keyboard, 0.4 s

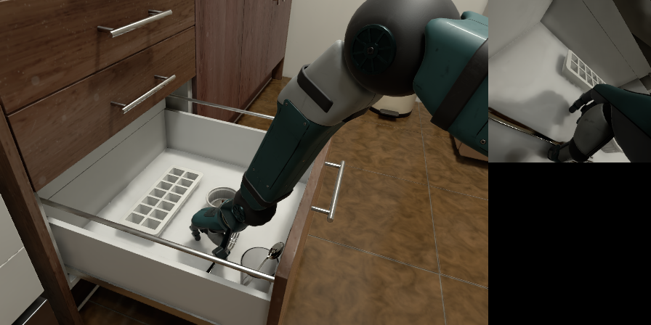R -38 610 529, 7 99 8, -75 -1 66, 45, tips 15 7 124, 15 91 125, 6 44 74. Camera 625, 4 58 82, 100 -6 0

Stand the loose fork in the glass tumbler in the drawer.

> a6 r1 w12 i2 q4 l2 x1 thumb 0 -2 0
